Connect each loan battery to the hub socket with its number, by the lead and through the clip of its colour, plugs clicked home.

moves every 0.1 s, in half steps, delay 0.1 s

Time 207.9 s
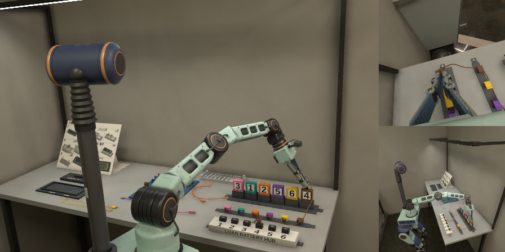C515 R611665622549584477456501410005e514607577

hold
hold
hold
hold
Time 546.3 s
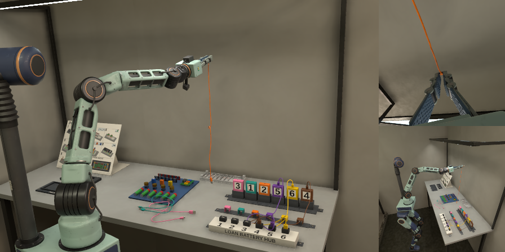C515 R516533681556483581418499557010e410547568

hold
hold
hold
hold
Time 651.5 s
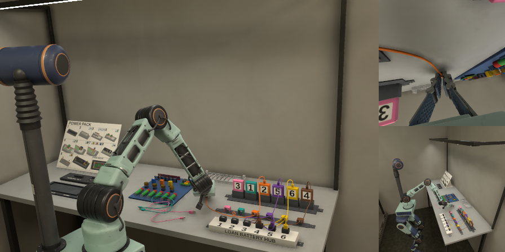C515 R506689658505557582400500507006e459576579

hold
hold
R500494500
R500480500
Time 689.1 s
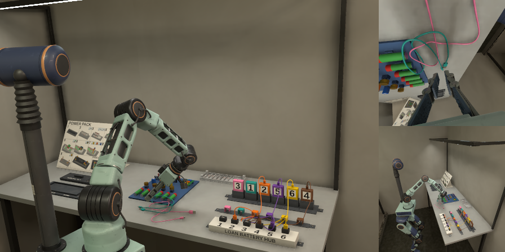C515 R442678638433572517475500403019e441570582

hold
hold
hold
hold
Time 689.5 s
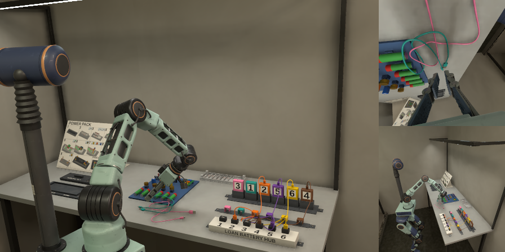C515 R442678638433572517475500403019e441570582

R487506502500500506500
R475514505502500510500
R462522510504500514500
R455524511504502517500
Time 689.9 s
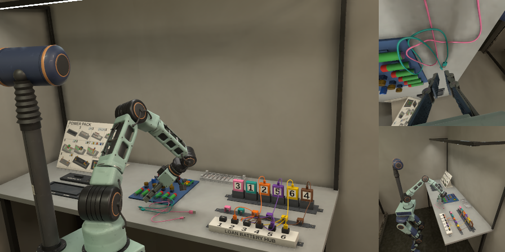C515 R439680639430569518476500403019e442573583

R457526510504502514500
R464524508503500508500
R479518506502500504500
R489514504e494512510
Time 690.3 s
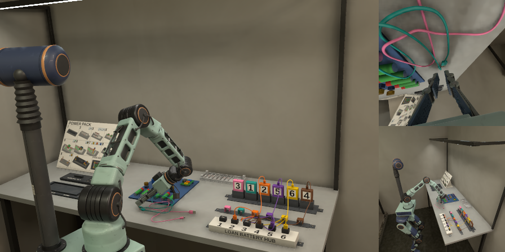C515 R430686641424562520475500403019e443577586

R496514502
R497514500
R500512500
R500510500
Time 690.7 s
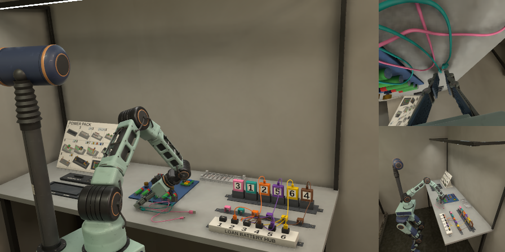C515 R429689641424561520475500403019e442579588

hold
hold
hold
hold
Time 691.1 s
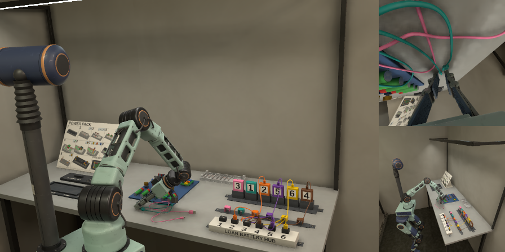C515 R429689641424561520475500403019e443579588

hold
hold
hold
R502502501
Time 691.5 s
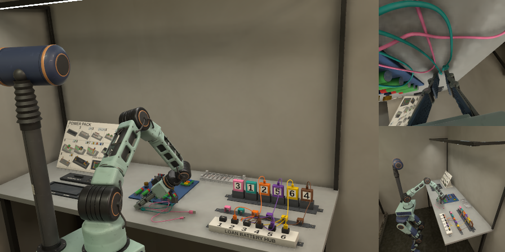C515 R429689641423561520475500403019e443579588

R506502502
R511502499
R517502493
R518502492
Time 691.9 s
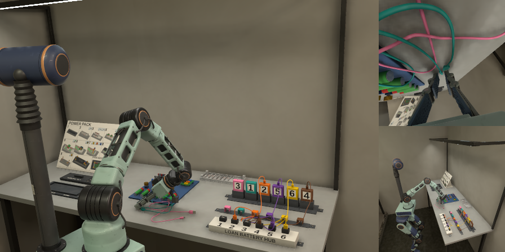C515 R430689641423561520475500403019e444580588

R515502492
R511504494
hold
hold
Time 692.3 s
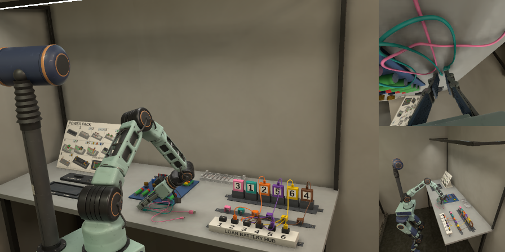C515 R433689640423561520475500403019e445580587

hold
hold
hold
hold
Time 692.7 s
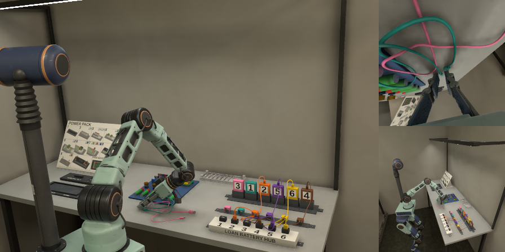C515 R433689640423561520475500403019e445580587

hold
hold
hold
hold
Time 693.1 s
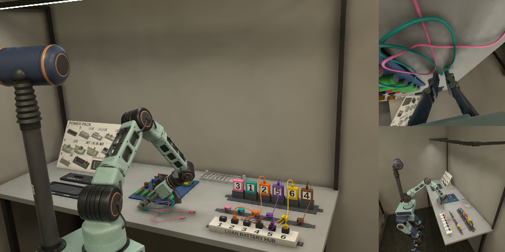C515 R433689640423561520475500403019e445580587

hold
hold
R504504498502502510500
R506502500504504520500
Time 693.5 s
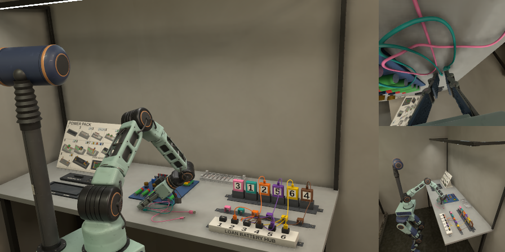C515 R433689640423560520475500403019e446581588

R506504500505502515500
hold
R500504500
hold
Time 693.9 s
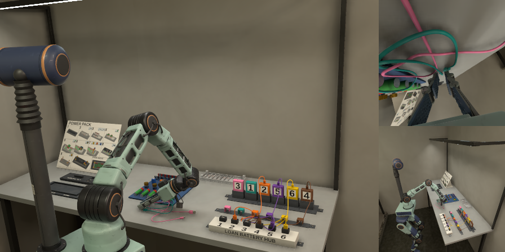C515 R434689640418552523473500404019e450584588

R500504500498500499481
hold
hold
hold
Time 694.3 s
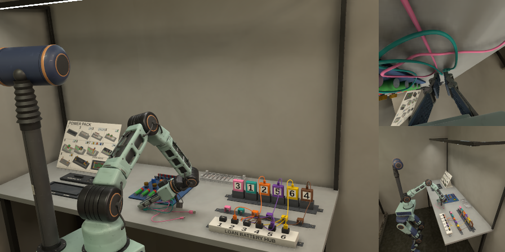C515 R434689640418553523473500404011e450584588

hold
hold
hold
hold
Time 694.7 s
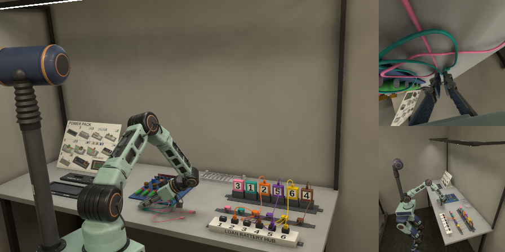C515 R433689640418553523473500404010e450584588

hold
hold
hold
hold
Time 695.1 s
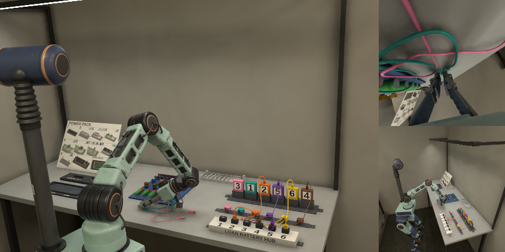C515 R433689640418553523473500404010e450584588

hold
hold
hold
hold
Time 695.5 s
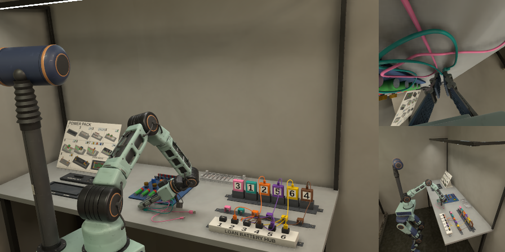C515 R434689640418553523473500404010e450584588

hold
R502494501
R502482501
R503462503500502497500
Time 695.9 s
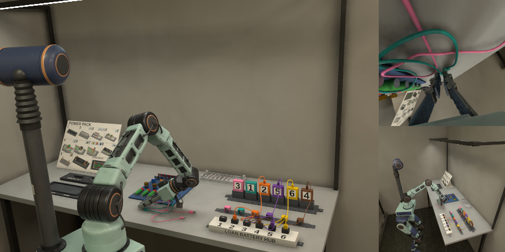C515 R434688640418553523473500404010e450583587

R508444507503504497500
R518422519508508497500e485446471
R530404529514514496500e488440463
R536398537517516496500e493442457
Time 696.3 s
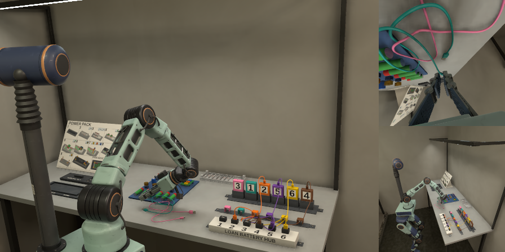C515 R437674643421554530468505405010e447571581

R543398543521518497500e496450456
R547398544523518499500
R548392542524520500500
R548388542526520501500
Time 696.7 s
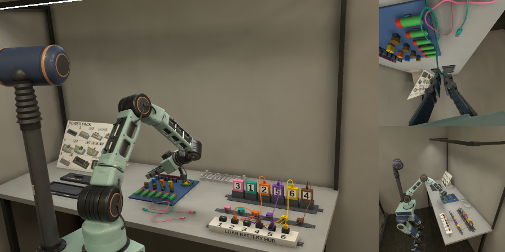C515 R446651652428550548456520413010e447560571

R551382542528522501500
R551384539530522502500
R549384538530520502500e496474468
R545388534529518504500e494478473
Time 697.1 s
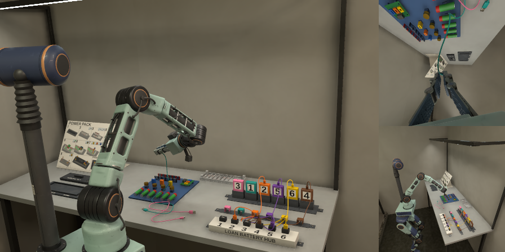C515 R457625660437537568443537427010e447553562

R540386530529516504500
R532382518529514504500
R524380503531512504500
R516376490531508504500
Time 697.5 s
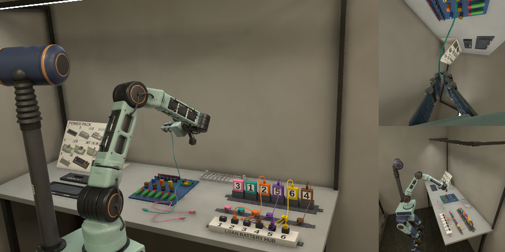C515 R465599665444519581434549443010e446548554

R510378485530504505500
R509380484529502504500
R506388484529502504500e488486474
R505416488521502503500e489490485
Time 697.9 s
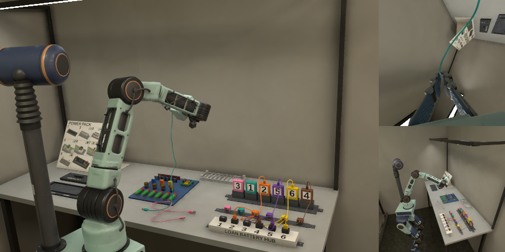C515 R468572662447499585431559458010e444543546

R502450494514502502500
R503480497
R501496498
hold
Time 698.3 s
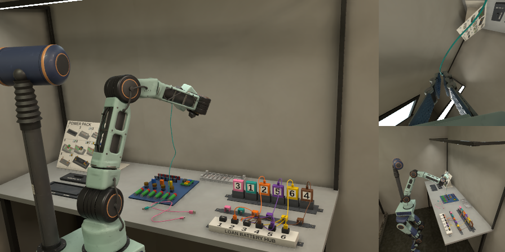C515 R468563660448491585430562464010e443543545

hold
hold
hold
hold
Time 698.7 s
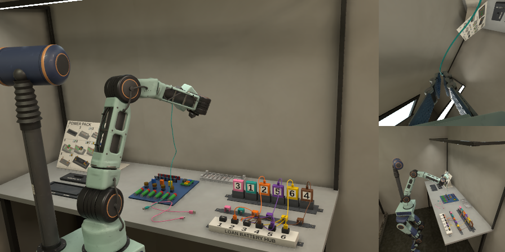C515 R468563660448491585430562464010e443543545

hold
hold
R500498500
R501484498504500501500
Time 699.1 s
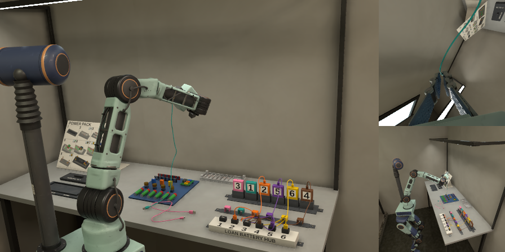C515 R468563660448491585430561464010e443543545

R504466495510502501500
R509440492518504500500
R513414488527504502500
R518396486531506504500
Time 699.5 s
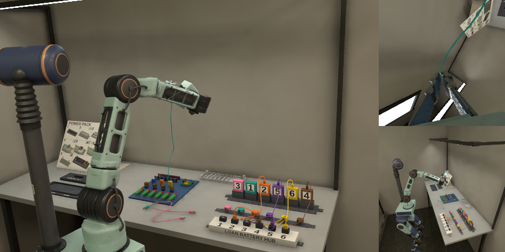C515 R470553659449482584429564471010e443542543

R519392487534508503500
R525402493531510504500
R537416500526512504500
R555442513516516503500
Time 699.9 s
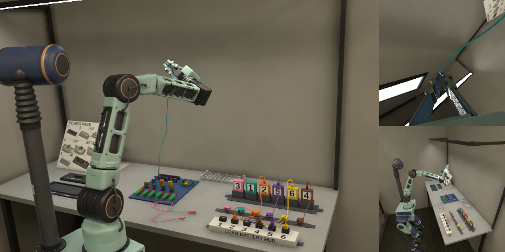C515 R475531657455462581427567491010e444542542

R568468525506520502500
R576486532499522504500
R576492535498522506500e511514523
R579500537498524506500e510516528
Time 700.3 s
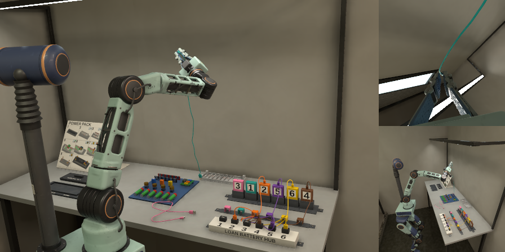C515 R489524663467458585425566504010e447545547

R582506543495526506500
R584512544495526509500
R581518544496526510500
R575522545496524510500
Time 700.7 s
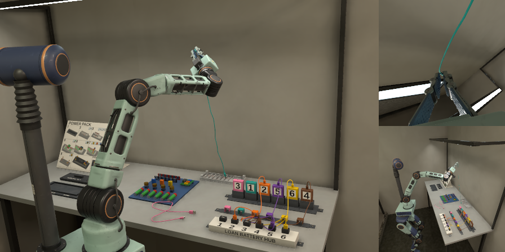C515 R507525672485459590424563516010e451549553

R565522541496522510500
R549516529496518507500
R531510519498512506500
R515506508
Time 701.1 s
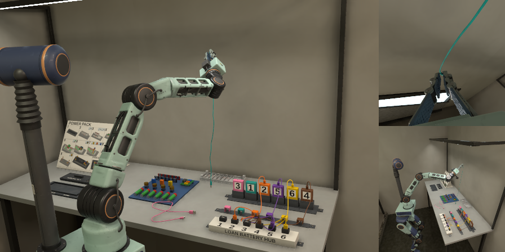C515 R520528680500461592423558525010e454553558

hold
hold
hold
hold
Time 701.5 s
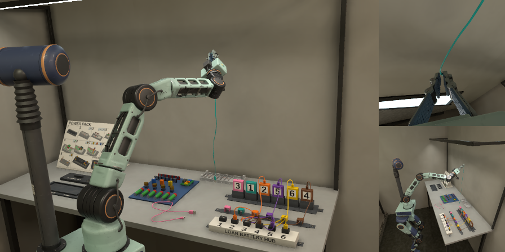C515 R521529680502461592422558526010e454553558

hold
hold
hold
hold
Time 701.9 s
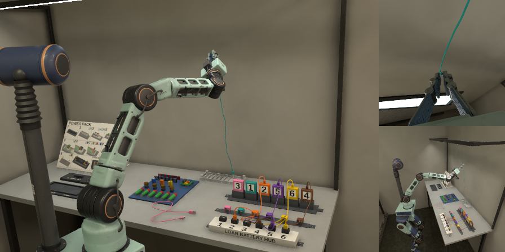C515 R521529680502461592422558526010e454553558

hold
hold
hold
hold
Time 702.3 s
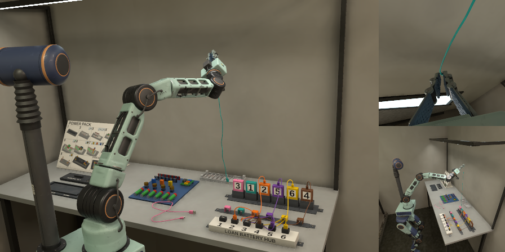C515 R521529680502461592422558526010e454553558

hold
hold
hold
hold
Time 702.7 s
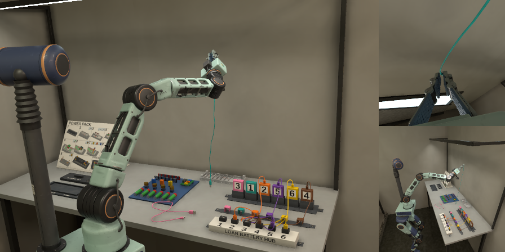C515 R521529680502461592422558526010e454553558

hold
hold
hold
hold
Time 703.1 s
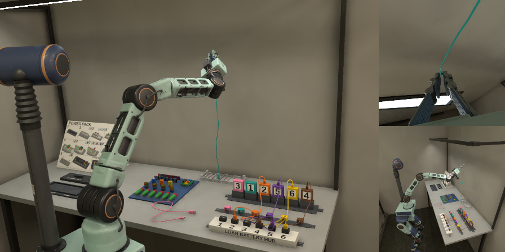C515 R521529680502461592422558526010e454553558

hold
hold
hold
hold
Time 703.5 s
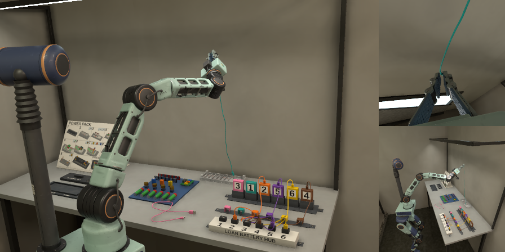C515 R521529680502461592422558526010e454553558

hold
hold
hold
hold
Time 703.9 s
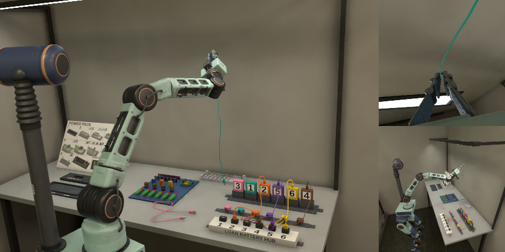C515 R521529680502461592422558526010e454553558

hold
hold
hold
hold
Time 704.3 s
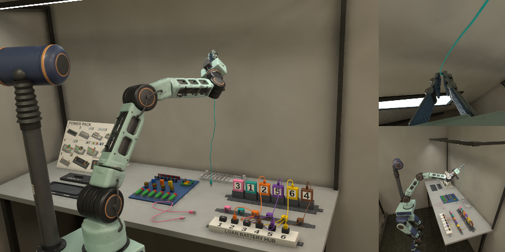C515 R521529680502461592422558526010e454553558

hold
hold
hold
hold
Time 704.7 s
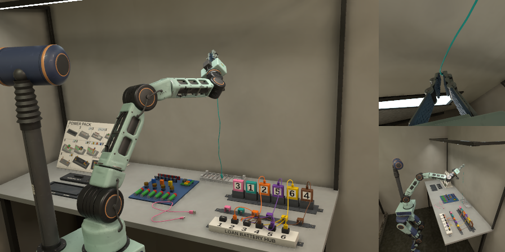C515 R521529680502461592422558526010e454553558

hold
hold
hold
hold
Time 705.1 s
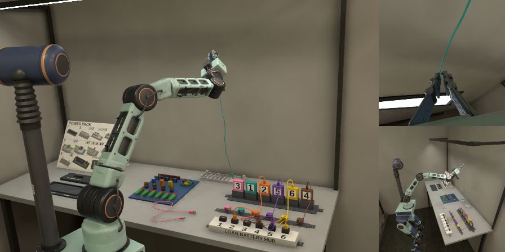C515 R521529680502461592422558526010e454553558

hold
hold
hold
hold
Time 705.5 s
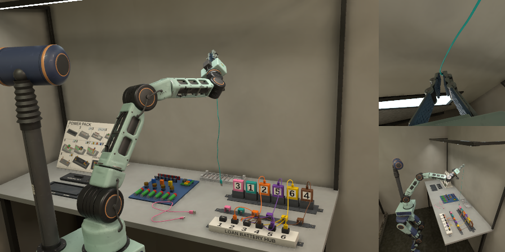C515 R521529680502461592422558526010e454553558

hold
hold
hold
hold
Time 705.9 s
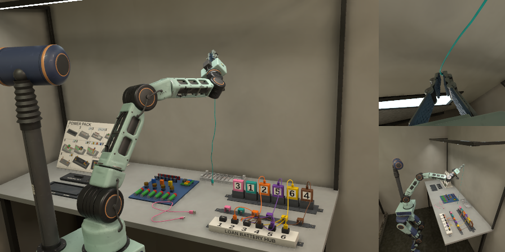C515 R521529680502461592422558526010e454553558

hold
hold
hold
hold
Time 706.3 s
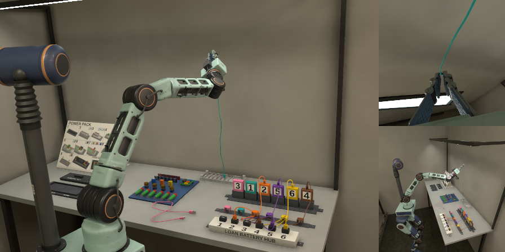C515 R521529680502461592422558526010e454553558

hold
hold
hold
hold
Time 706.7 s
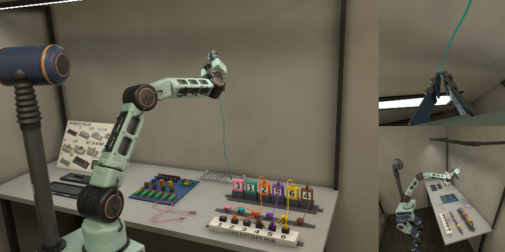C515 R521529680502461592422558526010e454553558

hold
hold
hold
hold
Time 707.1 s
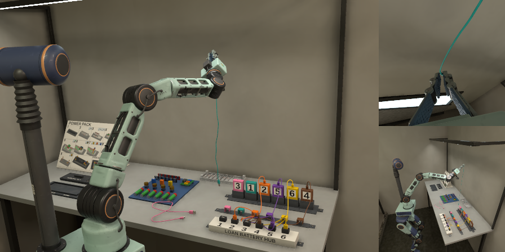C515 R521529680502461592422558526010e454553558

hold
hold
hold
hold
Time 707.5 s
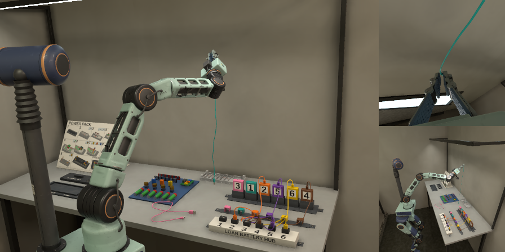C515 R521529680502461592422558526010e454553558

hold
hold
hold
hold
